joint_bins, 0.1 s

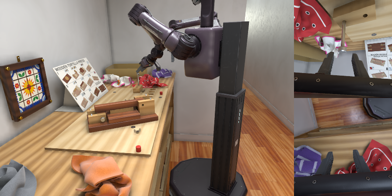R joints 139 48 -138 96 -79 29 99, 495 -334 1009, 0 0 -100, -48 88 0, 44. L joints 127 12 -124 119 -63 -28 14, 535 43 982, 77 0 -64, 0 100 0, 40. Torso joints 676. Base. Camera -473 1155 1279, 62 -72 -32, -77 -64 -4

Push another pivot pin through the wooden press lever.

128 128 128 128 128 128 128 103 125 127 126 125 131 126 125 93 128 128 128 128
